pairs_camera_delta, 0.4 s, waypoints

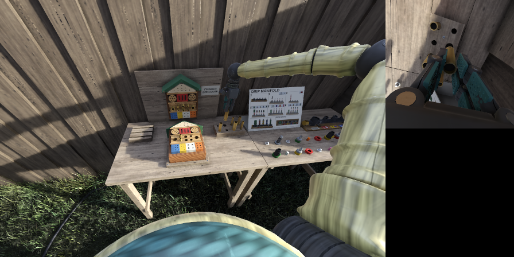R 233 -138 859, 0 74 68, -12 -67 73, 21. Base. Camera 669, 0 -74 -67

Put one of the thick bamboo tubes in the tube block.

position x=-63 y=-10 z=-58 rotation rx=-0.3 ry=+0.1 rz=-0.2 grip=-20 | base forward=+0 left=+0 turn_left=+0.0
